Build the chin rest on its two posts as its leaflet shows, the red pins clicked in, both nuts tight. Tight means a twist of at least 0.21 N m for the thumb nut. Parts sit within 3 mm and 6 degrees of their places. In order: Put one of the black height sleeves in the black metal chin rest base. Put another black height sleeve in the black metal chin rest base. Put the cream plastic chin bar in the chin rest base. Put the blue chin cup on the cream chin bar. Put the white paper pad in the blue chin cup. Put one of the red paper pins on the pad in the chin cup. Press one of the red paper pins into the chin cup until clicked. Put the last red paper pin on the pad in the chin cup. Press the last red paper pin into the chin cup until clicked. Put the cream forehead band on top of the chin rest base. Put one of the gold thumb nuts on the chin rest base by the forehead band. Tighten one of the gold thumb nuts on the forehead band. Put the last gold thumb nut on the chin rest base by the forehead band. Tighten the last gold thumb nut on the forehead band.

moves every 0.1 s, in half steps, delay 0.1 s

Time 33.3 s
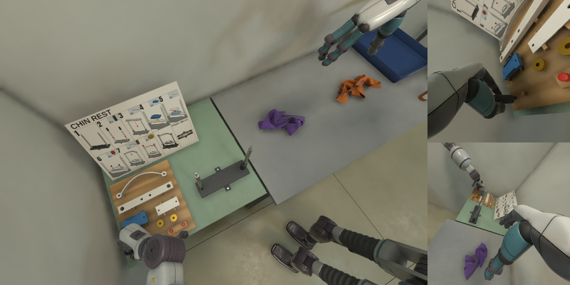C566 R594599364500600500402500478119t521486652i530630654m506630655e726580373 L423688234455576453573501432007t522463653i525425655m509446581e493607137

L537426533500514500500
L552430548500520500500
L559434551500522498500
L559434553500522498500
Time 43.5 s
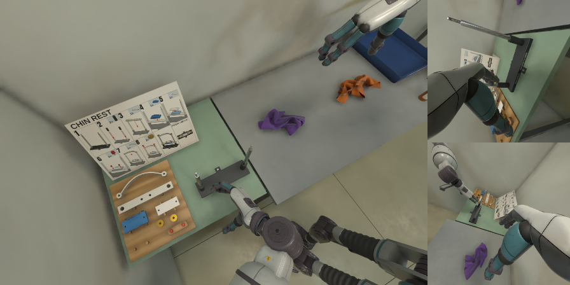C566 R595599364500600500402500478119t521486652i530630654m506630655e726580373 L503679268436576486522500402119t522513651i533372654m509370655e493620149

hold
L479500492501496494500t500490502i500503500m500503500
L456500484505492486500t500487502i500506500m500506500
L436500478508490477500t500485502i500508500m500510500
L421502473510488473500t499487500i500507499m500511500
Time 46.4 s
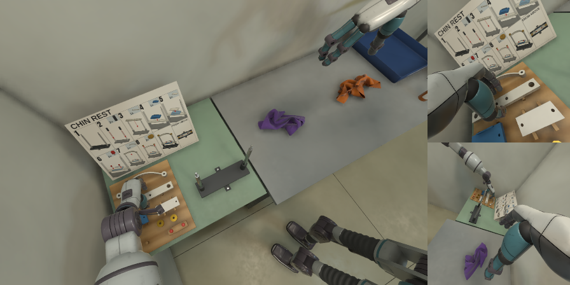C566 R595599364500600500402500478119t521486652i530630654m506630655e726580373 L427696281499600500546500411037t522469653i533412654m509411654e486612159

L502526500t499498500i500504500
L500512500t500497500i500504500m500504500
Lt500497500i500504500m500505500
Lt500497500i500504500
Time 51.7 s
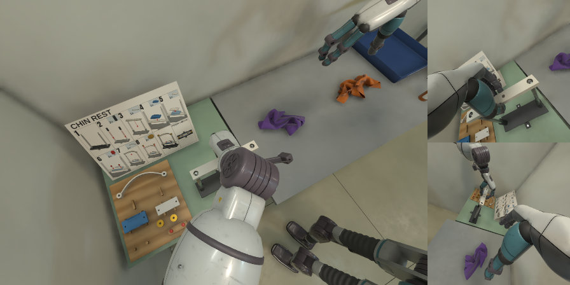C566 R595599364500600500402500478119t521486652i530630654m506630655e726580373 L506644302500600498546499411024t522465653i534420654m510420654e480600171

L500514500
L500510500
L500508500
L500506500
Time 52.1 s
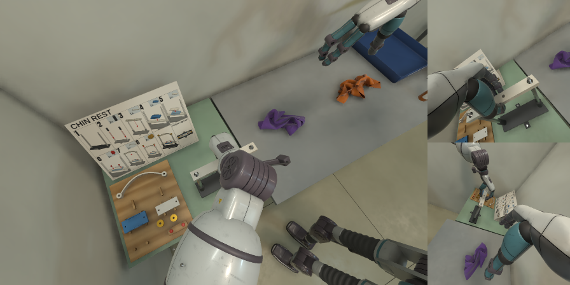C566 R595599364500600500402500478119t521486652i530630654m506630655e726580373 L506647302500600499546499411024t522465653i534420654m510420654e481601170

L500504500
hold
hold
hold
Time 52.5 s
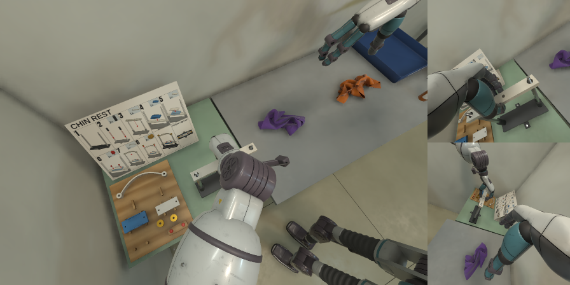C566 R595599364500600500402500478119t521486652i530630654m506630655e726580373 L506647302500600499546499411024t522465653i534420654m510420654e481602170

hold
L500522500
L500550500e505516493
L500576498e509528491
L500586500502498500500e511536491
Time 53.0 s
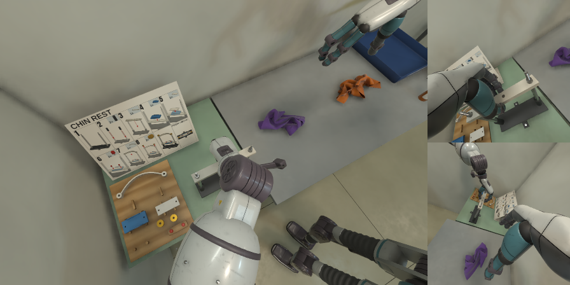C566 R595599364500600500402500478119t521486652i530630654m506630655e726580373 L506657302500600498546499411024t522465653i534420654m510420654e482605170

L502598500e511544493
L500596500502500500500e511542493
L500588498e514538495
L500574498e512532497
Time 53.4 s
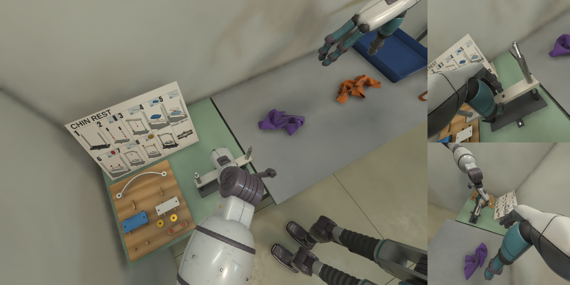C566 R595599364500600500402500478119t521486652i530630654m506630655e726580373 L506677302500600499547499412024t522465653i534420654m510420654e484614169

L502556500
L502540500
L500516502
hold
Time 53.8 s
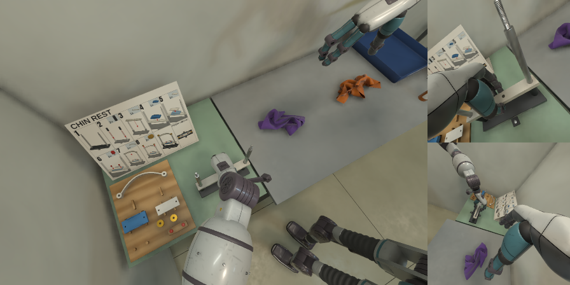C566 R595599364500600500402500478119t521486652i530630654m506630655e726580373 L506686302500600499547499412024t522465653i534420654m510420654e486618169

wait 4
Lt501489497i499505498m499505498
Lt500499500i500501500m500501500
Lt500501500i500499500m500499500
hold
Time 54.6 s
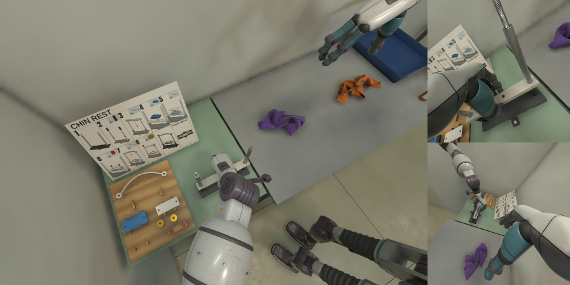C566 R595599364500600500402500478119t521486652i530630654m506630655e726580373 L506686302500600499547499412026t521466653i534419655m509419654e486618169

L500502498t500500499i500499500m500499500
Lt500501500i500499500m500499500
Lt500504500i500495500m500495500
Lt500505500
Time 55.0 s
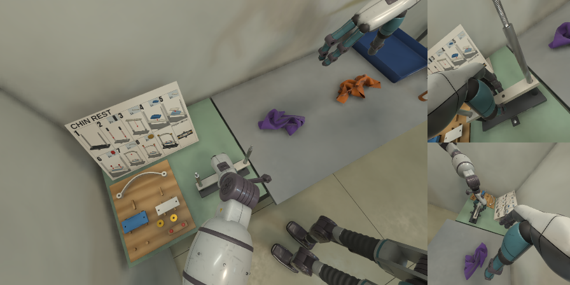C566 R595599364500600500402500478119t521486652i530630654m506630655e726580373 L506686302500600499547499412031t521468653i534417655m510417654e486618168

Lt500503500
hold
L500498502t500502500i500497500m500497500
L500496502t500504500i500495500m500495500
L500484498
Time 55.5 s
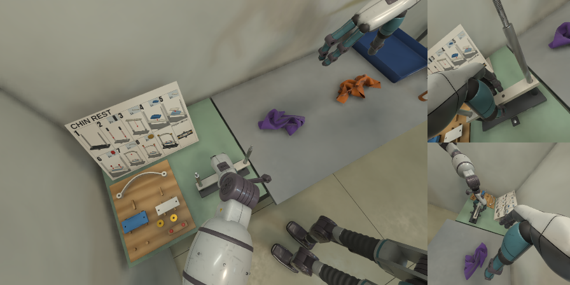C566 R595599364500600500402500478119t521486652i530630654m506630655e726580373 L506686302500600499547499412039t521472653i534412655m510412654e486618169

L503466492m499498500
L510456473t500503500i500498500m499498500
L520462448t500506500i500495500m500495500
L523472424500500502500t500509500i500492500m500492500e508468431
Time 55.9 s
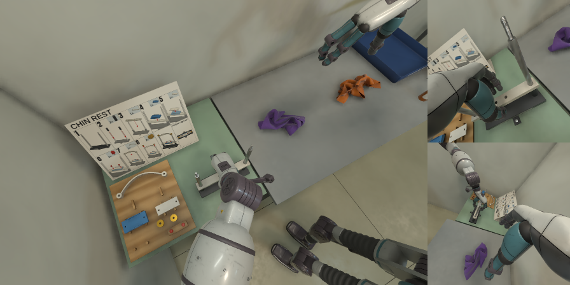C566 R595599365500600500402500478119t521486652i530630654m506630655e726580373 L508679298500600500547500412047t521476653i534408655m509408654e486614163

L522484408e515464414
L502492405498502502500
L472500410496502502500
L441502425496500502500
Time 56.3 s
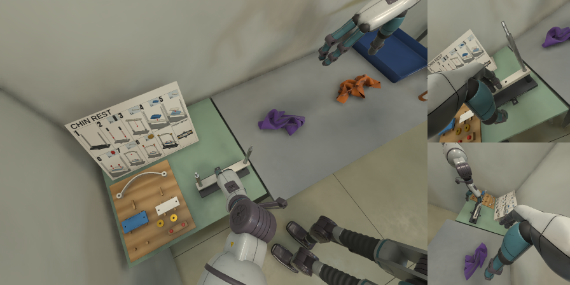C566 R595599364500600500402500478119t521486652i530630654m506630655e727580373 L510676279498600500546501411062t521484653i534401655m509401654e490606143

L420506439496500504500
L411506450496500504500
L408506456496500504500
L406508460498500504500e513470467
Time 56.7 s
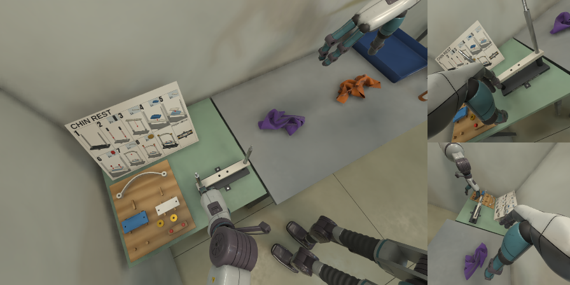C566 R595599364500600500402500478119t521486652i530630654m506630655e726580373 L493677266494600497546500411063t521484653i534401655m509401654e495599131

L405510466498500504500e508474477
L401512475498500504500
L400514483498500504500
L399518491498498504500
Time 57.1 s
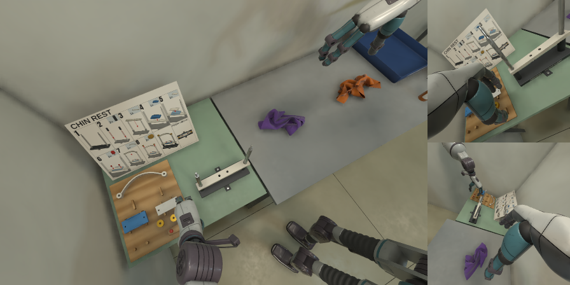C566 R595599364500600500402500478119t521486652i530630654m506630655e726580373 L472679259492600496546500411063t521484653i534401655m509401654e496595127

L399520497498498504500
L400520501498500504500
L400520501
L402520501500500504500e485506529
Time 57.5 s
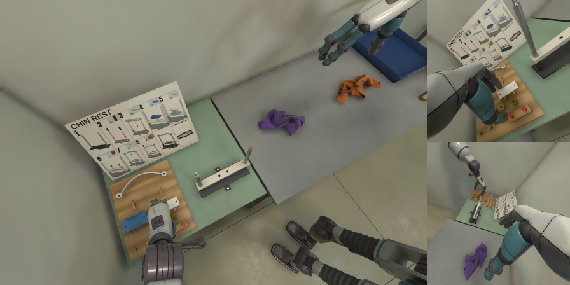C566 R595599364500600500402500478119t521486652i530630654m506630655e726580373 L450683258490599494546499411063t521484653i534401655m509401654e493597132

L402520499e485506531
L410518500498500504500e485508533
L422516499
L440512501500500504500
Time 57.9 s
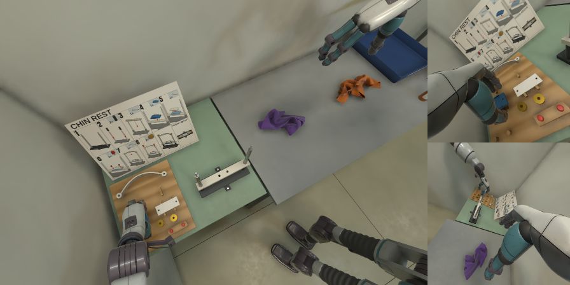C566 R595599364500600500402500478119t521486652i530630654m506630655e726580373 L429687258488599493546499411063t521484653i534401655m509401654e490599140

L458508502
L476504500
L490502499
hold
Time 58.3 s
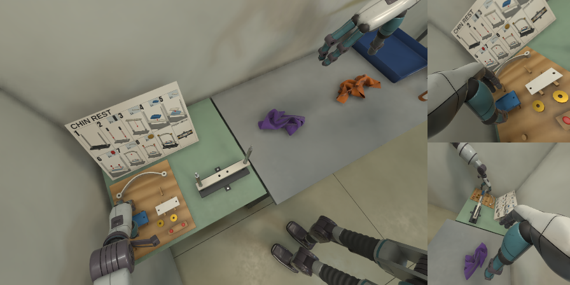C566 R595599364500600500402500478119t521486652i530630654m506630655e726580373 L421689258487599494546500411063t521484653i534401655m509401654e489600142

hold
L500500500
hold
hold
L500516500498498500500t500498500i500501500
